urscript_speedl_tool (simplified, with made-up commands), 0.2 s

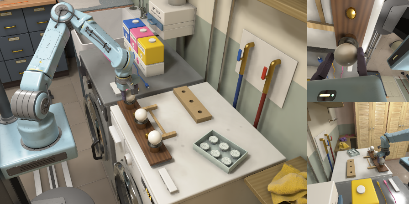R -128 780 1043, -1 100 -1, -70 -1 -71, 61. Base. Camera 883, 0 61 79, 100 0 0

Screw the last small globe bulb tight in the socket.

speedl(in_tool([0.004, 0.011, 0.000, 0.00, 0.00, -0.39]), a=5)
rq_move(39)
set_base([0.000, 0.000, 0.00])
